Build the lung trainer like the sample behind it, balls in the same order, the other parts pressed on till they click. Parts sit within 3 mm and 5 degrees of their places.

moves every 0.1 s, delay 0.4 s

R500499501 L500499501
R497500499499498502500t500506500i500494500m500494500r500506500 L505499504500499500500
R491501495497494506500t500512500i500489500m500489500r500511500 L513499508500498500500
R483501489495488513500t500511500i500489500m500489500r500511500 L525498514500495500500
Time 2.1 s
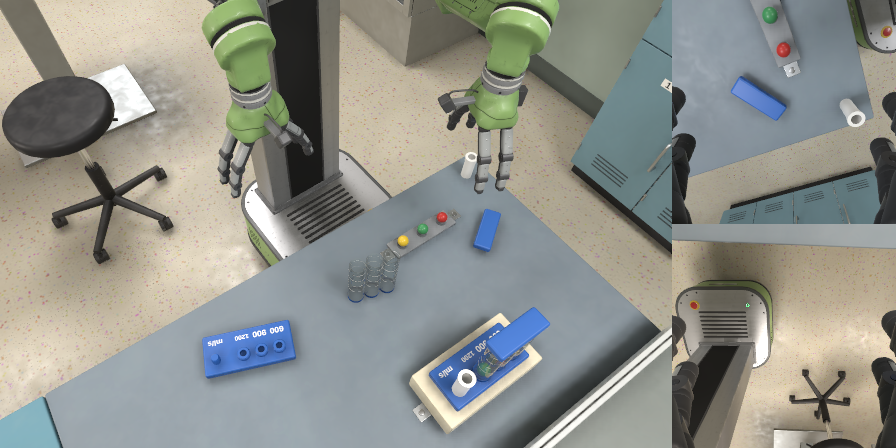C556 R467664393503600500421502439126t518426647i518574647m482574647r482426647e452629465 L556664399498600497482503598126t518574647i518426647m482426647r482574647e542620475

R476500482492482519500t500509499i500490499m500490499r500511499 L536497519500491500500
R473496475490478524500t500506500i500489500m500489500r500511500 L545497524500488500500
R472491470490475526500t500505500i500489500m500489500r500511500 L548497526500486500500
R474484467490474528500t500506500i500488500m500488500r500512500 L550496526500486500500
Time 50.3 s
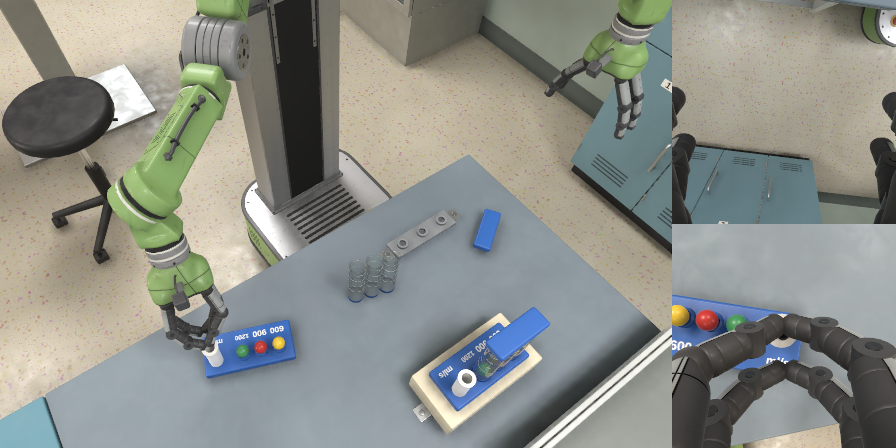C556 R443691327519588456408499460000t519494645i518506645m482507645r482494645e446634431 L614664427500600496435503576126t518574647i518426647m482426647r482574647e564620486

R502492502
R506484504500499500500
R515478508500494500500
R522477512500489500500t500497500i500503500m500502500r500497500
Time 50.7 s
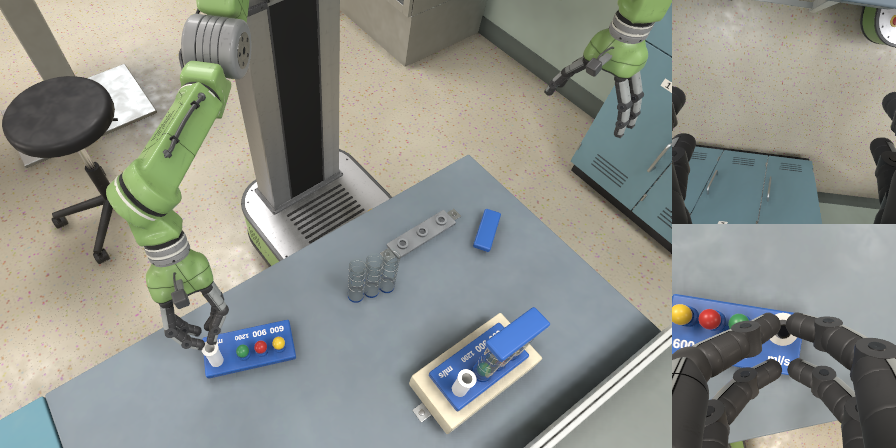C556 R443690327519588456408499460004t519490647i518510646m482510647r482490647e446633430 L614664428500600496435503576126t518574647i518426647m482426647r482574647e564620486

R526479513500485500500t500492500i500508500m500508500r500492500
R526482512500482499500t500487500i500513500m500513500r500487500
R527484512500481499500t500484500i500517500m500517500r500483500
R527484512500481499500t500488500r500487500
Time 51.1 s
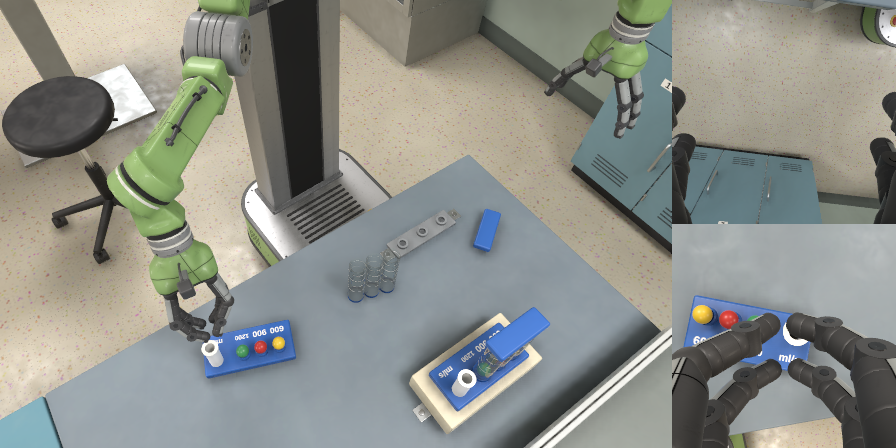C556 R448684329521588457411499455004t519490647i518510646m482510647r482490647e447633432 L614664428500600496435503576126t518574647i518426647m482426647r482574647e564620486

R526484513500481499500
R527484513501481499500
R527484513501481499500
R527484512500481499500
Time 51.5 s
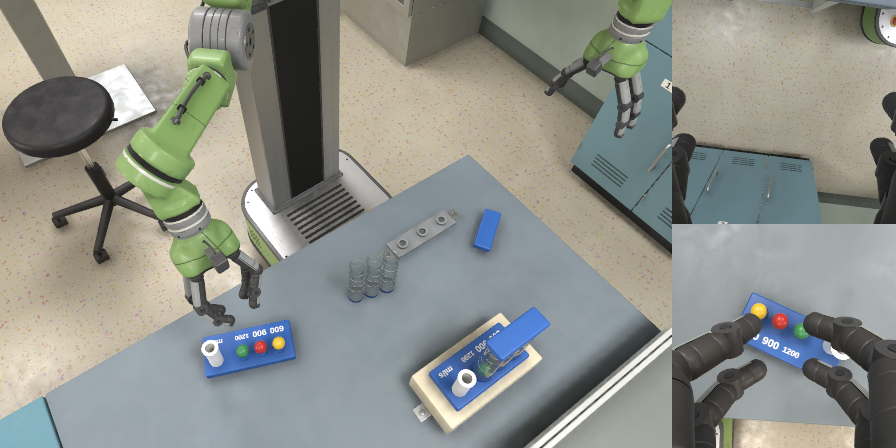C556 R461676334533587464427499432037t519473647i518526646m482526647r482474647e449631433 L614664428500600496435503576126t518574647i518426647m482426647r482574647e564620486

R527484512500481499500
R528484512500481500500
R527484513500481500500
R527484513500481499500
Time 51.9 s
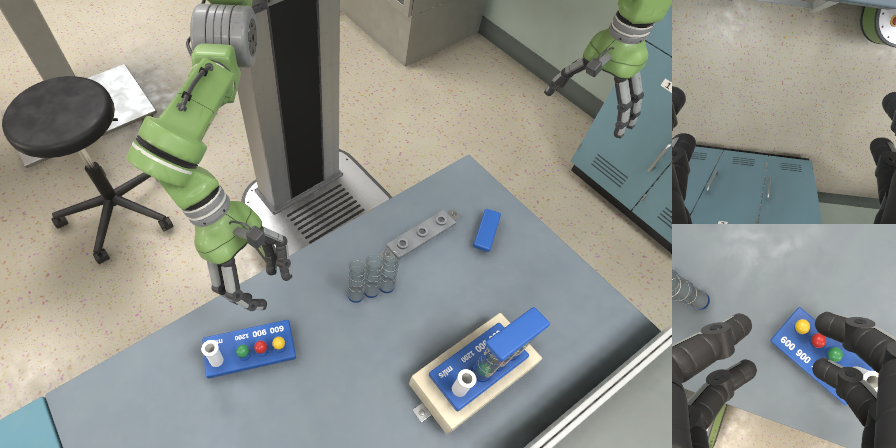C556 R471670339541587473445500416042t519471647i518529646m482529647r482471647e450629432 L614664428500600496435503576126t518574647i518426647m482426647r482574647e564620486

R527484513501481499500
R528484512501481499500
R528484512500481499500
R528485512500481499500
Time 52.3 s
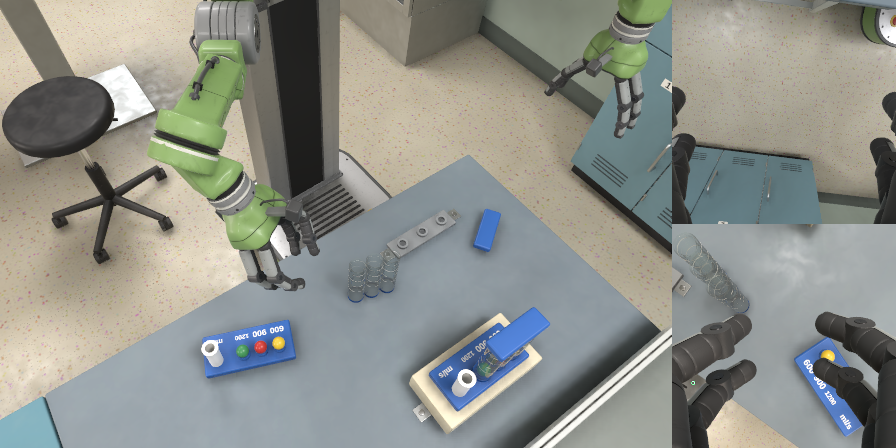C556 R483663344546587485470499404042t519471647i518529646m482529647r482471647e452626430 L614664428500600496435503576126t518574647i518426647m482426647r482574647e564620486

R527484512500481500500
R528485513501482500500e512489488
R529486513500482499500e513491487
R528488513500483499500
